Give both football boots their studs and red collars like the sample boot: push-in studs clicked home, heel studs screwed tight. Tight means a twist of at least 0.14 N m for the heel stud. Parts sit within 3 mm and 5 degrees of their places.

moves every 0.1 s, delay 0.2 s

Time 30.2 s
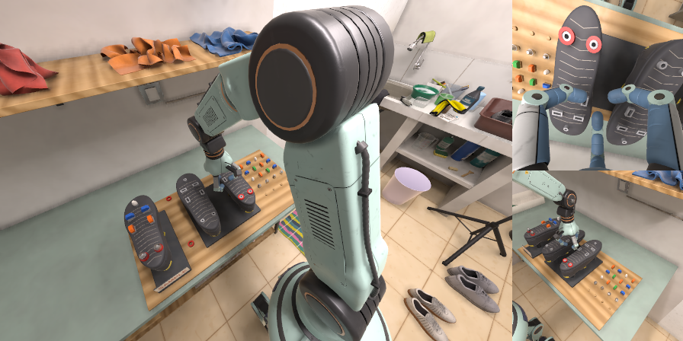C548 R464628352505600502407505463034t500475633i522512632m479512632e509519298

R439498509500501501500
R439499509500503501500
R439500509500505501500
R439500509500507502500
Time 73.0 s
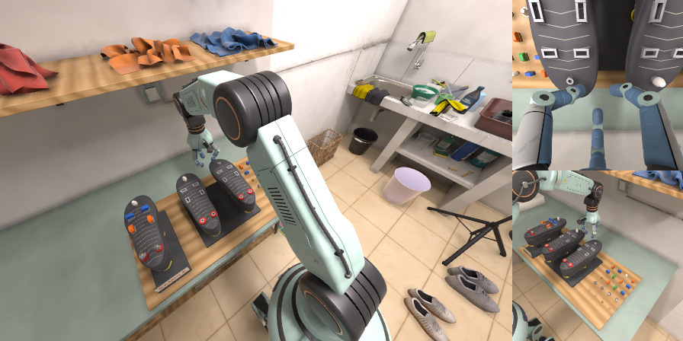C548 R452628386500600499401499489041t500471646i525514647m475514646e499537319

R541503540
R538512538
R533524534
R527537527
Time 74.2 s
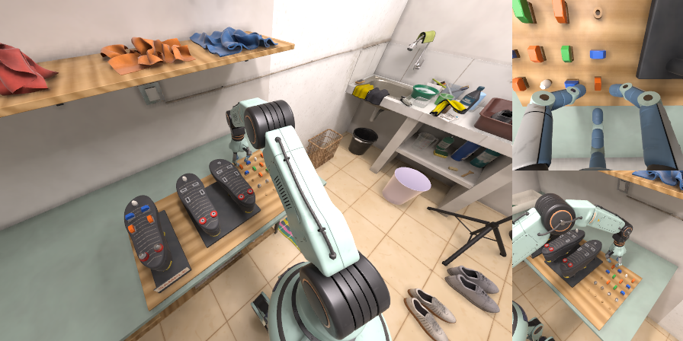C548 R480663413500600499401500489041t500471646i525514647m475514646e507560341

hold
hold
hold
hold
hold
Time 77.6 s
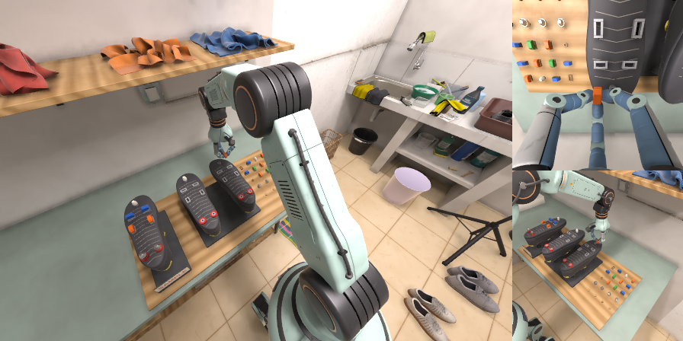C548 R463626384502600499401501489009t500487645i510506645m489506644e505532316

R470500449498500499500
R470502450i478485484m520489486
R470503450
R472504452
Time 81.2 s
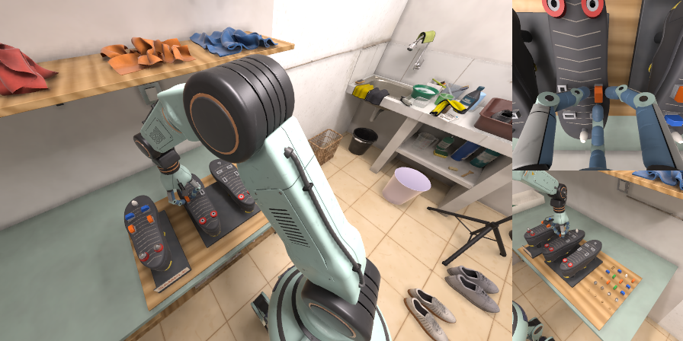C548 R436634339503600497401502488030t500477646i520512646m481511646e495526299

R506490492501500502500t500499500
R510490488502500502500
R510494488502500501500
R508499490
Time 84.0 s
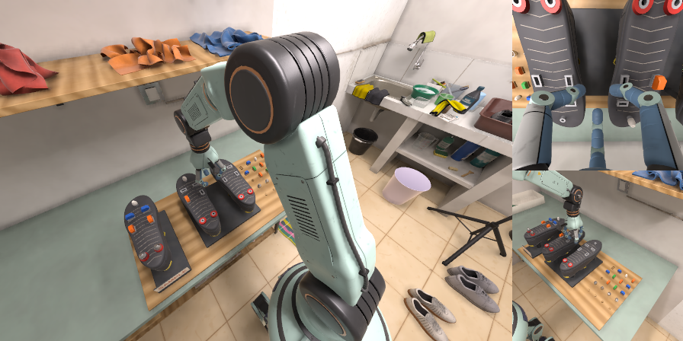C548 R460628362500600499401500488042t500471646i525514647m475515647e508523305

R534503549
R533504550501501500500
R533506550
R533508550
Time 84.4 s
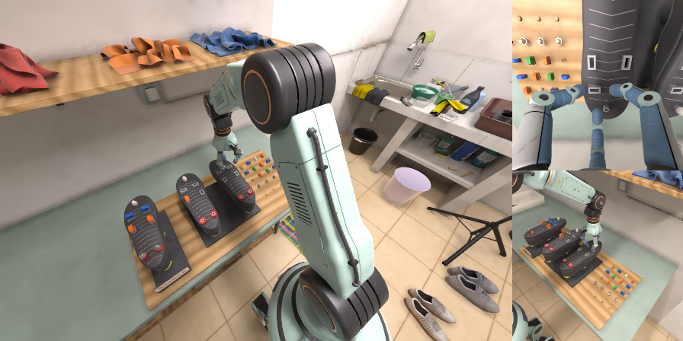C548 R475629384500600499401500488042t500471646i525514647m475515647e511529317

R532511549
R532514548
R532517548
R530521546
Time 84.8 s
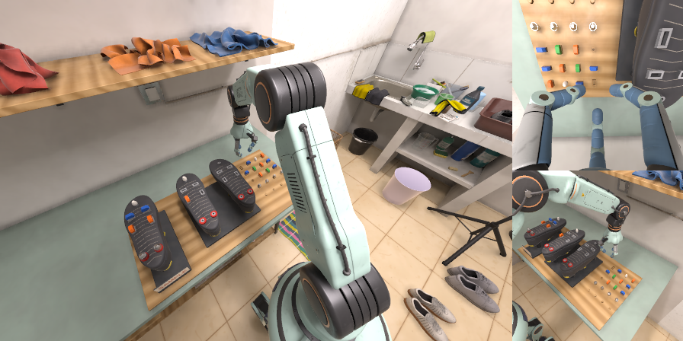C548 R490633406500600499401500489042t500471646i525514647m475515647e515541331

R528527543
R526533540
R522540534
R516544526
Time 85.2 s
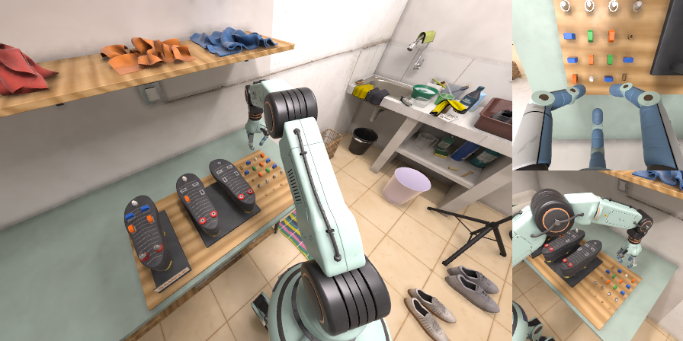C548 R504643425500600499401500489042t500471646i525514647m475515647e520560345

R508539515
R503532507
R501520503
R500512501
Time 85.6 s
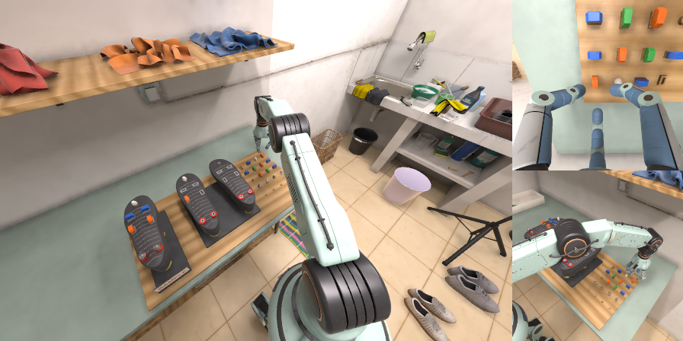C548 R510661434500600499401500489042t500471646i525514647m475515647e523577352

hold
hold
R500500500
hold
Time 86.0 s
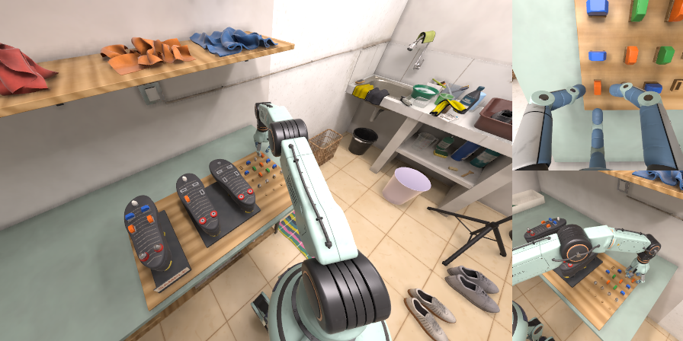C548 R510665435500600500401500489042t500471646i525514647m475515647e523578353

hold
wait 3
R500507500t500511500i490494500m510494500
R501514500501500500500
R501515500t500511500i489494500m511494500
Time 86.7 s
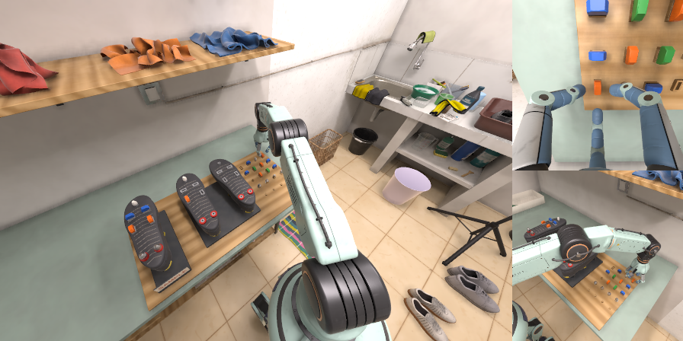C548 R510666435500600500401500489038t500473646i524514647m476514647e523579353

R500511500t500502499i496498498m504498498
R499506500t500509497i488493494m512493494
Rt500501500i497498499m503498499
Rt500508497i489494495m511494495
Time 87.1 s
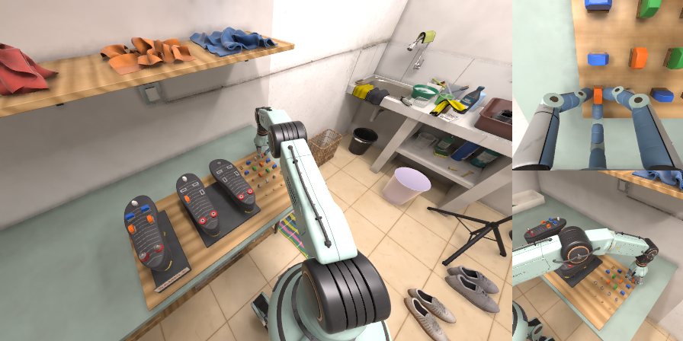C548 R510671435500600500401500489015t500484645i513507645m487507645e522581353

Rt500515492i481489488m519490488
Rt500519489i477487483m523487483
Rt500517490m522488484
R501500500t500516491i478486484m521488486
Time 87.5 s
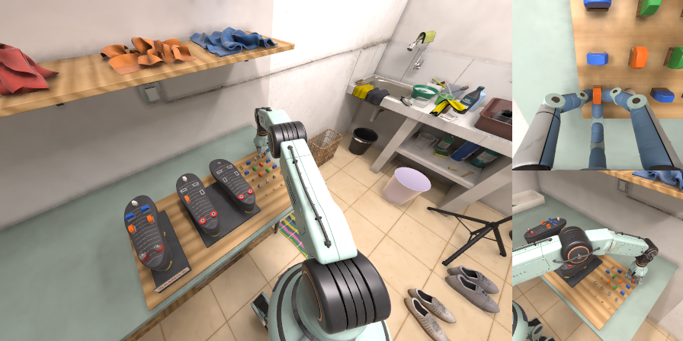C548 R510671435500600501401500489009t500487645i510507645m490506644e522581353

Rm521488486
R501498500
R501496500
R501492500
R501487500
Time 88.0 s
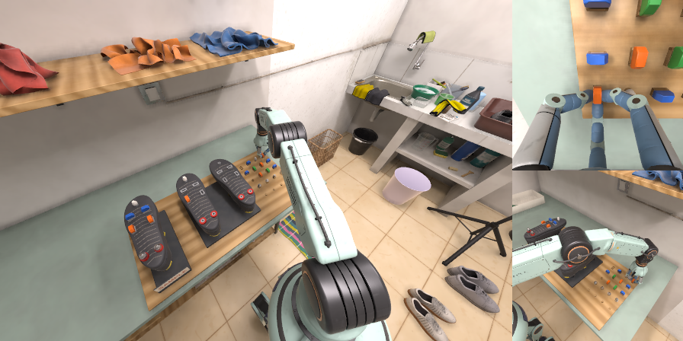C548 R510671435500600501401500489009t500487645i510506645m490506644e523580353

R500481499
R498476497
R495468492499500500500
R490459487
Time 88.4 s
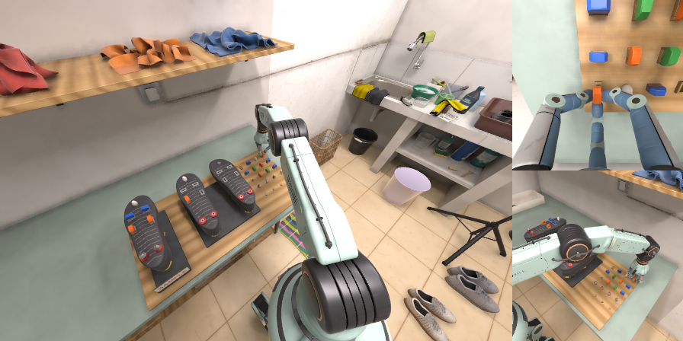C548 R510664435500600501401500489008t500487645i510506645m490505644e522575352

R484457478499500499500
R479459469
R474464463
R471470459
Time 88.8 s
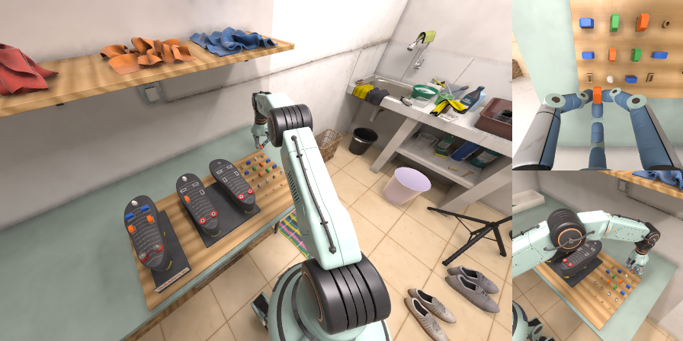C548 R505647427501600500401501489008t500487645i510506645m490505644e519557343

R469476455498500499500
R468481454
R466485453
R466488452
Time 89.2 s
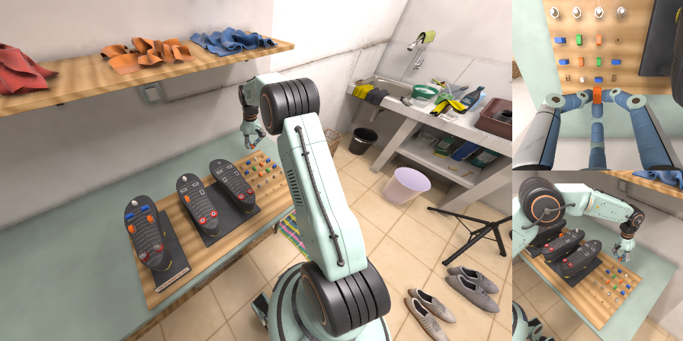C548 R492635409501600499401501489008t500487645i510506645m490505644e514540330

R466491452498500500500
R466492452
R465494452
R465496451
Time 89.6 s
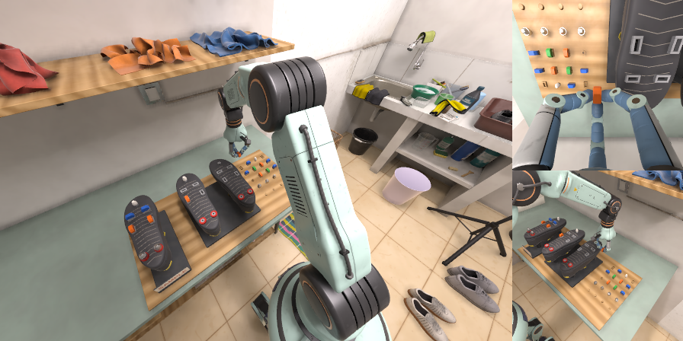C548 R477630388502600499401501489008t500487645i510506645m490505644e510530316

R467498452498500499500
R467499453
R467500454
R469502457
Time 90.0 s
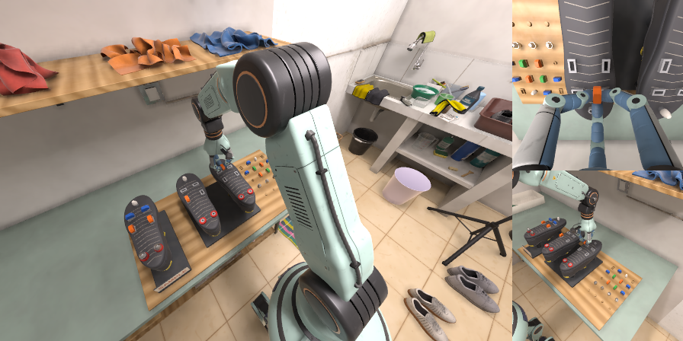C548 R461628367503600498401502489008t500487645i510506645m490505644e506524306

R476505466
R482508476i479485484m521490486
R490508486
R496507494
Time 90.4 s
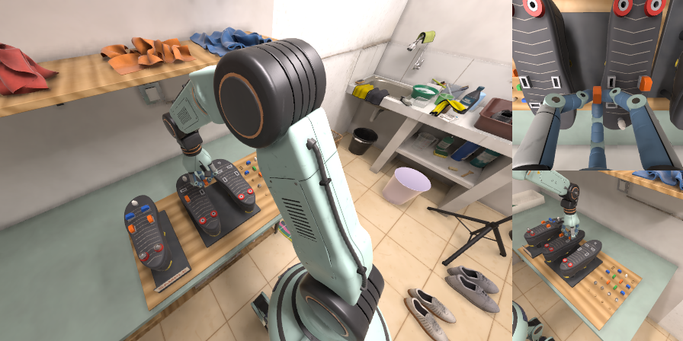C548 R449629350503600498401503489008t500487645i510506645m490505644e502523300

R499504498
hold
hold
hold
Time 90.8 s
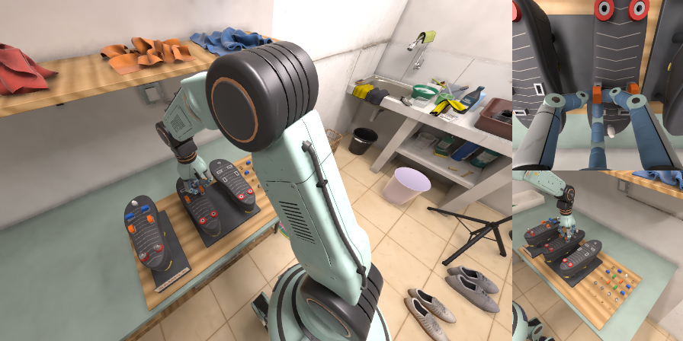C548 R447632347502600497401502489008t500487645i511506645m490506644e501524300

R500500501
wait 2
R499501501
R499502501500501500500
R499504501
R500506500
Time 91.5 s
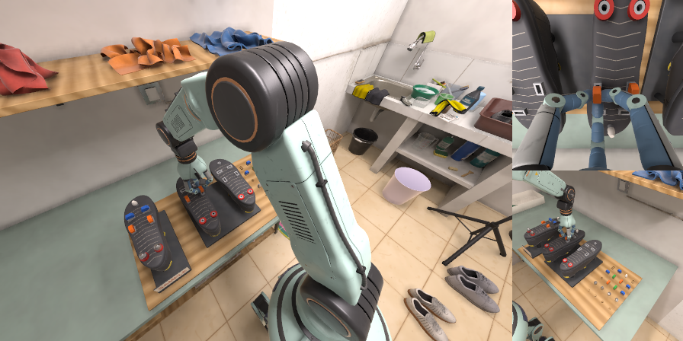C548 R447632348502600497401502489008t500487645i511506645m490506644e501524301

R500506500
R500505500
R500503500i478486483m520489486
hold
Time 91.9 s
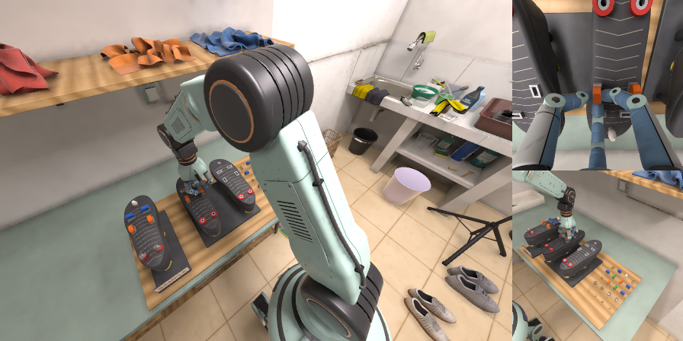C548 R447634348502600497401502490008t500487645i511506645m491506644e500525301

hold
hold
Rt500508496i488492493m510494494
R500499501t500499500i500499500m501500500
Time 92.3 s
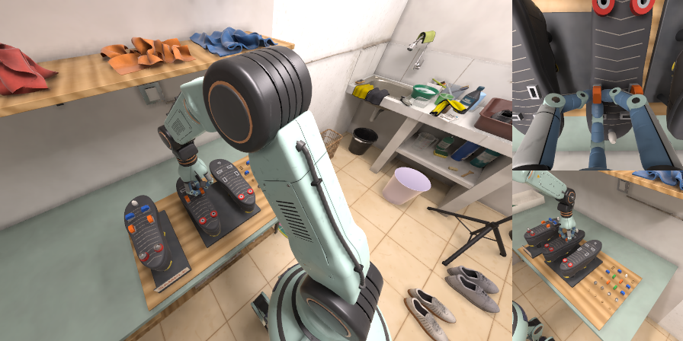C548 R447635348502600497401502490008t500487645i511506644m490505644e500525301

Rt500498500i502501500m498501500
Rt500496500i503502500m497502500
Rt500493500i506504500m493504500
Rt500493501i508505501m492505502
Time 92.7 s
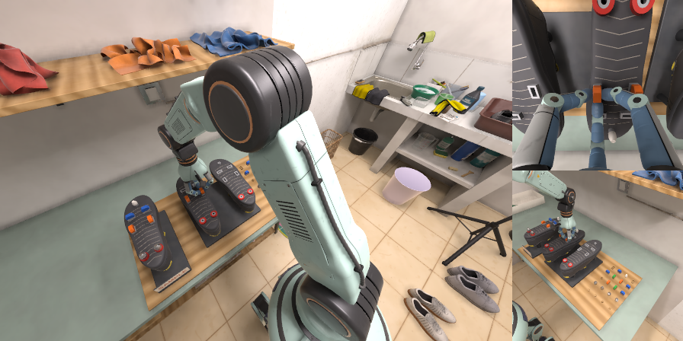C548 R447635348502600497401502490014t500484645i513507645m489506644e500525301

R500499500i506504501m493504502
R500497499t500498501
R501494498
R502491497
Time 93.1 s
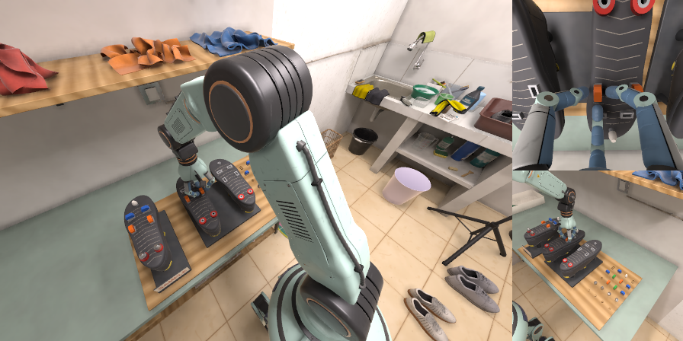C548 R447634348502600497401502490030t500477646i520512646m481511646e500525301

R506489493501500501500m499501500
R510489488502500502500
R511493487502500502500
R509500489
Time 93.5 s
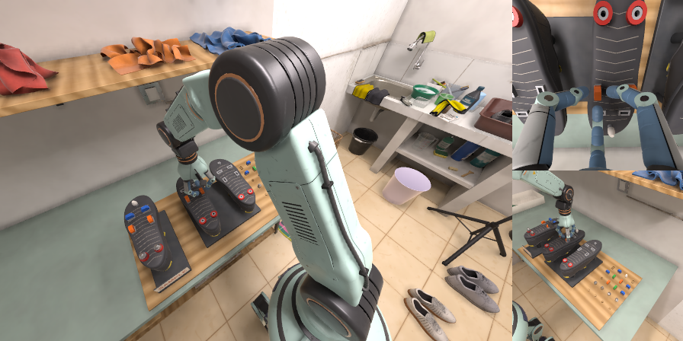C548 R449630345501600499401501490031t500477646i520512646m480512646e505521297

R504505494
R501509499
R500510500
R501511499
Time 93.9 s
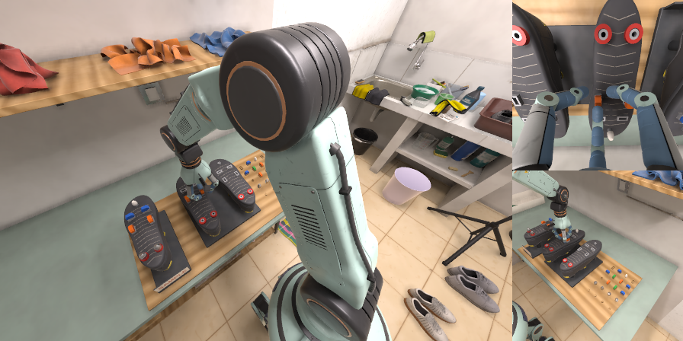C548 R451631342499600500401499490030t500477646i520512646m481511645e506519295

R501511499m497501503
R501508498
R502502498m495502505
R502496498m495502505
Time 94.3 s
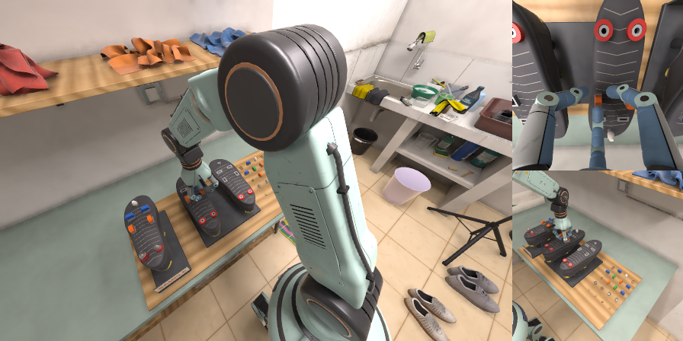C548 R451632343499600501401499490029t500477646i520512646m482511643e506519296

R501497499m495502504
hold
Rm500500501
hold
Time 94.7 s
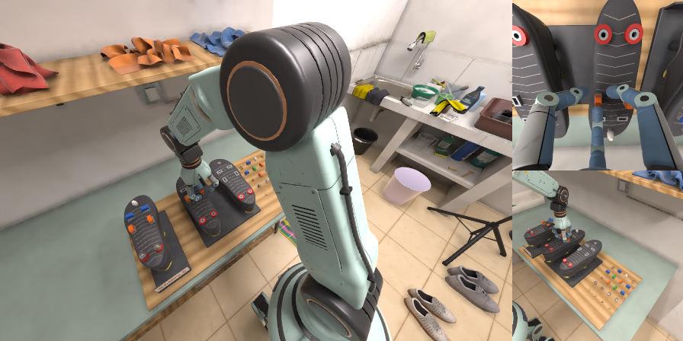C548 R451630342500600500401500490032t500477646i520512646m478513648e507519295

R500500500t500494500i505503500m495503500
R500497500
R501495501500501500500m494503499
R505493506500505500500t500499500m499501499
R510493512500510500500m501500499
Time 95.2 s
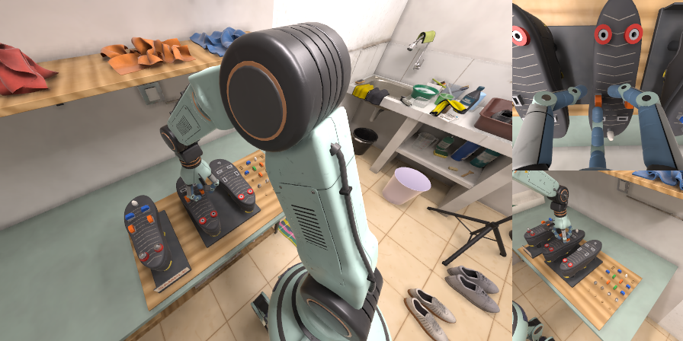C548 R452629342500600499401500490041t500471646i524514646m475515648e507519295

R517495521500513500500
R524497530500516500500
R530499538500518499500
R534500543501519499500
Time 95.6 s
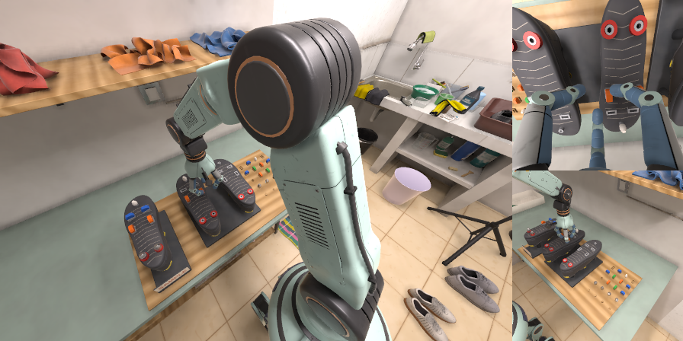C548 R458627349500600499400500506042t500471646i525515646m475515647e510518297

R537502546501520500500
R537503545500521500500
R537504546500522499500
R537505546501522499500
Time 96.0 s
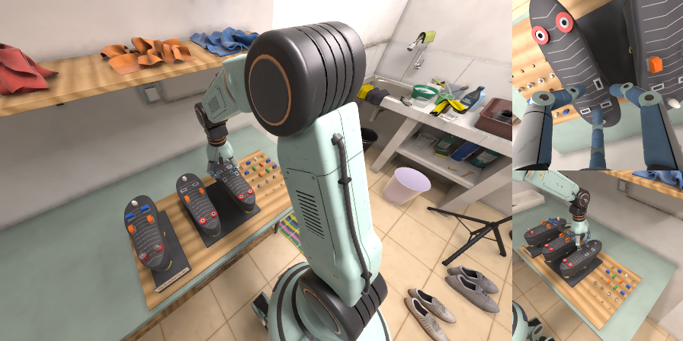C548 R473627368499600499407500535042t500471646i525515646m475515647e513521306

R537507545501523499500
R537509544501523500500
R536511545501523500500
R535514544501523499500
